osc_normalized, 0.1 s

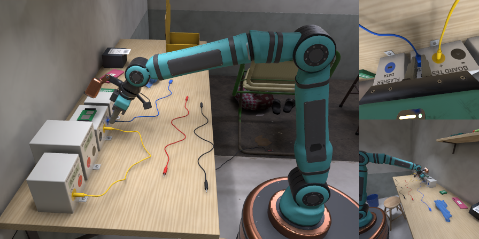R 833 142 57, 49 11 -87, -21 98 0, 12. Camera 352 983 675, 21 -81 -55, -96 -26 1

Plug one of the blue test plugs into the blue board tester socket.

[0.000, 0.000, 0.000, 0.000, -0.004, 0.002, 0.46]
